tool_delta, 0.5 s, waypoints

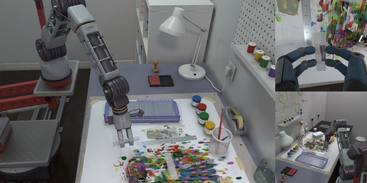R -35 791 708, 14 97 -17, 19 -20 -96, 21, tips 18 -20 130, 18 17 131, -18 18 131, -18 -19 131. Base. Camera 853, 1 60 80, 100 -2 0

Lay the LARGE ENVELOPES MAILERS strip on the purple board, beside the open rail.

R583354460494513514497t500501500i500497499m500497499r500504498 B500500500
